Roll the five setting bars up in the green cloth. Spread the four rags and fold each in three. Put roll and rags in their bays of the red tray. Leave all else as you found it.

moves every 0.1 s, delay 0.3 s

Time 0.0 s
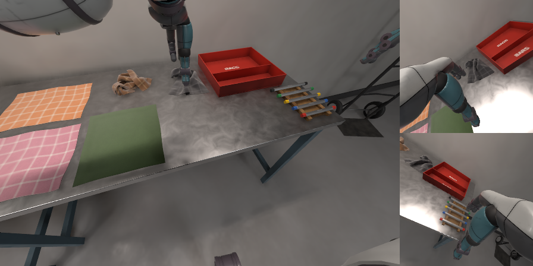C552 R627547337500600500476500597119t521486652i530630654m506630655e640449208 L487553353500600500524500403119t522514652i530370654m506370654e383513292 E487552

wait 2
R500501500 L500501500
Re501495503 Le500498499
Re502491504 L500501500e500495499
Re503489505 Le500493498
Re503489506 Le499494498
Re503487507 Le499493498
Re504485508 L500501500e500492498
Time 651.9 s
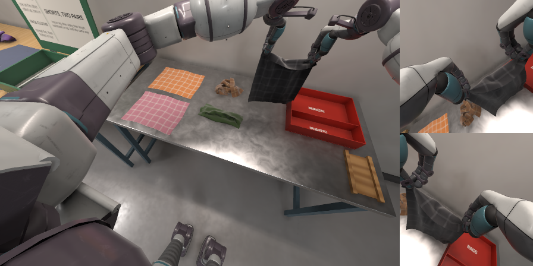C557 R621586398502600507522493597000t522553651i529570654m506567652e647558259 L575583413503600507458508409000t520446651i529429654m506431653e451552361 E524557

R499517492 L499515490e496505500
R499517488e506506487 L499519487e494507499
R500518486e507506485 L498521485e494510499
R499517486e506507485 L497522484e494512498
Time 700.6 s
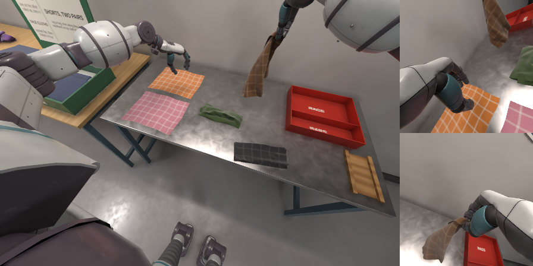C557 R581568411506599512548486587000t522553651i529571655m506567653e627542286 L472623437512599507415514449049t521477653i530407655m506407655e374564333 E524557

hold
hold
hold
hold
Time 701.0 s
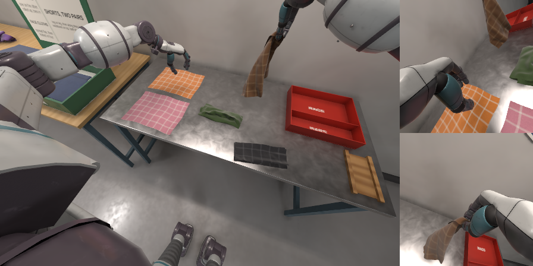C557 R581568411506599512548486587000t522553651i529571655m506567653e627542286 L472623437512599507415514449049t521477653i530407655m506407655e374564333 E524557

hold
hold
hold
hold
hold
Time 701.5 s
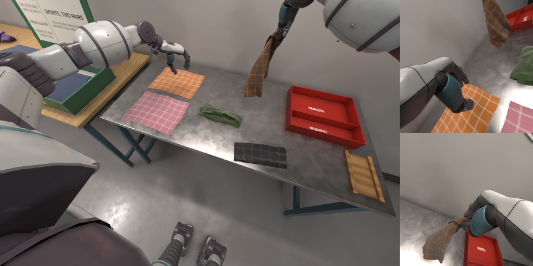C557 R581568411506599512548486587000t522553651i529571655m506567653e627542286 L472623437512599507415514449049t521477653i530407655m506407655e374564333 E524557

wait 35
R501503500 L506501498t501498500i500503500m500503500
R503507500 L513503496499501501500t501495499m500502499
R505511499 L519504494499502501500t501498500i500502500m500502500
R506513499 L523504494500502501500m500501500
R507515499 L527505493499502501500
R507516499 L529506492499502502500e514501510
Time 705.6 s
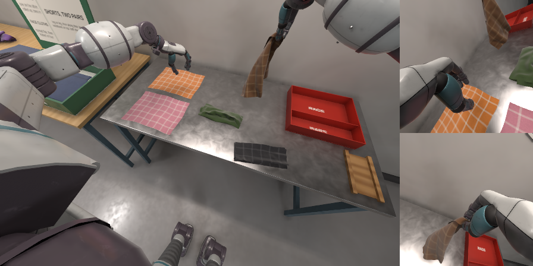C557 R581568411507599512548486587000t522553651i529571655m506567653e628543286 L474623437512599507415514449047t521476653i530409655m506408655e376564334 E524557

R508515499 L530506491499502502500
R508515498 L532507491499502502500
R509515497 L533507491499502502500
R511515497e506504492 L533507491500503502500
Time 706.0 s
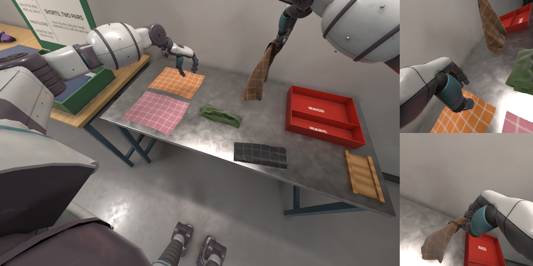C557 R584575410506599512548486587000t522553651i529571655m506567653e629546284 L485625434510599505413511451045t522474653i530410655m506409655e380566337 E524557

R514515497500499500500 L531507491500503501500
R516515496 L530507492499502501500
R517519494499498500500 L529510492499502501500
R520517494 L530509494500502501500
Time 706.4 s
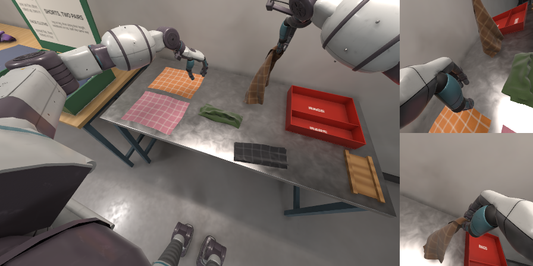C557 R587580410506599512548486587000t522553651i529571655m506567653e631550281 L497628430507600504412508454045t522474653i530410655m506409655e388567341 E524557

R521515495499498501500 L530510494500502501500e521503510
R520517494499498501500 L532511493499503501500
R521516493499498501500 L532511493499503501500
R520515494500498501500e510504486 L533512493500502502500
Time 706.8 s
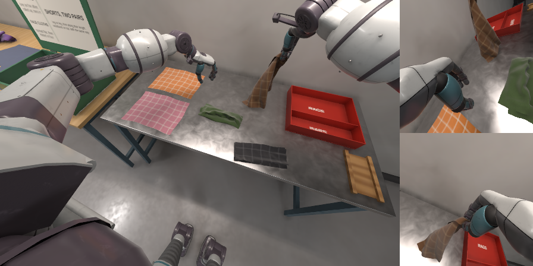C557 R595588408507599512546487588000t522553651i529571655m506567653e635553277 L511632427506600503410506457045t522474653i530410655m506409655e396571345 E524557

R520514494500498500500 L531513494500502502500
R518513494499498500500 L530511494500502501500
R516512495499498501500 L525511495500502501500
R514510496 L522510496500502501500
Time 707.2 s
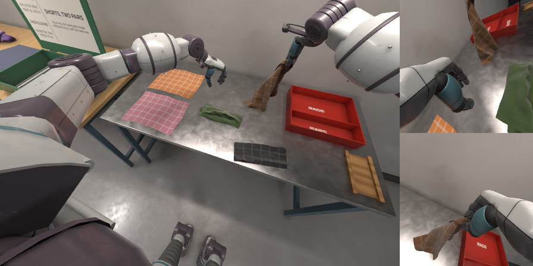C557 R603595405505599510543488589000t522553651i529571655m506567653e639556271 L524637424504600501408504460045t522474653i530410655m506409655e407573349 E524557

R510507497500499500500 L518507497
R508505497500499500500 L513506498500501500500
R504503499 L507503499
hold
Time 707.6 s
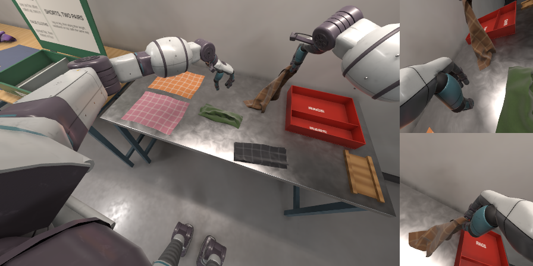C557 R610600403504599510541490591000t522554651i529571655m506567653e642558267 L535641422502600501407502463045t522474653i530410655m506409655e416576351 E524557

hold
hold
hold
hold
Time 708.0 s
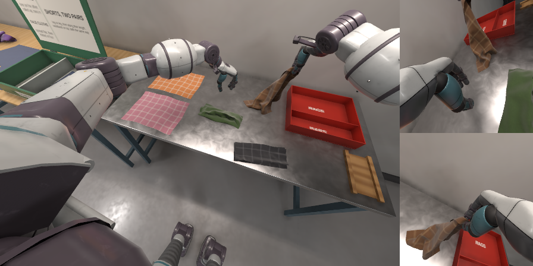C557 R612602403504599510540490591000t522554651i529571655m506567653e643559265 L539643422502600501407502464045t522474653i530410655m506409655e419577352 E524557

L500500499
hold
hold
hold
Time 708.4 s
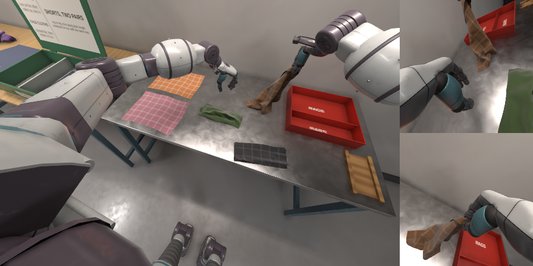C557 R612601403504599510540489591000t522554651i529571655m506567653e643559265 L539643422502600501407502464045t522474653i530410655m506409655e419577352 E524557

hold
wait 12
R501503504
R502507508501499499500
R502512512502499499500 L500500500
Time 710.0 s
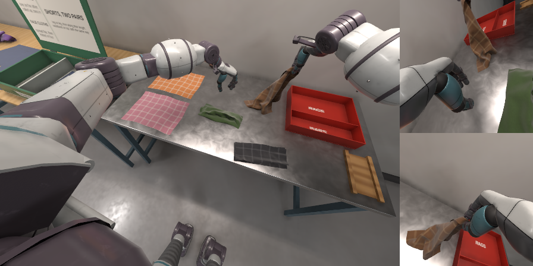C557 R612601403504599510540489591000t522554651i529571655m506567653e643559265 L539643422502600501407502464045t522474653i530410655m506409655e419577352 E524557

R504514514502499499500
R504515517503498499500e494505507
R504515519504498498500
R504517519504498498500
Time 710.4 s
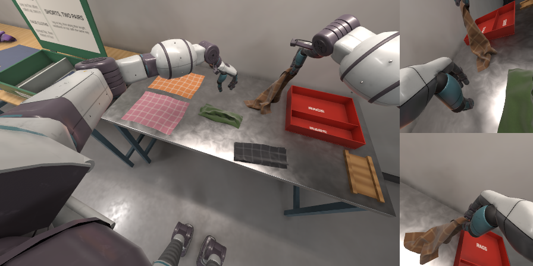C557 R613605406505599511539488591000t522554651i529571655m506567653e641560267 L539643422502600501407502464045t522474653i530410655m506409655e419577352 E524557

R504519519504498499500
R504521518503498499500
R503521517503499499500
R502521516504499498500
